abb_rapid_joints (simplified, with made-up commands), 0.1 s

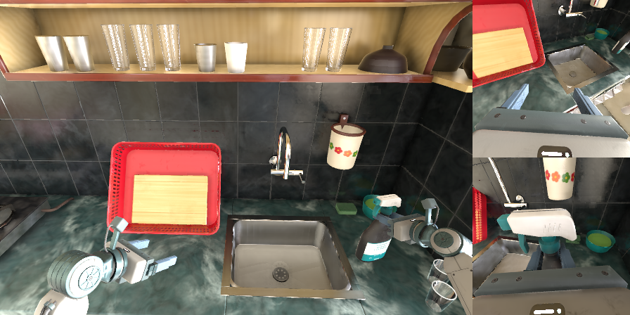R joints 23 33 78 67 -41 143, 766 -459 406, 90 28 -35, 30 -96 -1, 30. L joints 7 18 125 37 -77 167, 574 221 435, 71 -40 -58, -50 -87 -1, 92. Torso joints 940. Head 2 29. Camera 147 0 960, 87 3 -49, 3 -100 0
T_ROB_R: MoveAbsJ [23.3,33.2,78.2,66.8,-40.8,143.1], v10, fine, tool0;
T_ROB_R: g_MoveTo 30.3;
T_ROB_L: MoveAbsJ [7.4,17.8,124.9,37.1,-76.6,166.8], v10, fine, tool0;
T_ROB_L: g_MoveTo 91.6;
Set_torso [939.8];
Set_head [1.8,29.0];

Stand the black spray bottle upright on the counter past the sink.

T_ROB_R: MoveAbsJ [22.5,37.1,72.6,72.9,-36.6,139.2], v400, fine, tool0;
T_ROB_R: g_MoveTo 23.7;
T_ROB_L: MoveAbsJ [7.2,18.1,125.0,37.2,-76.4,167.0], v20, fine, tool0;
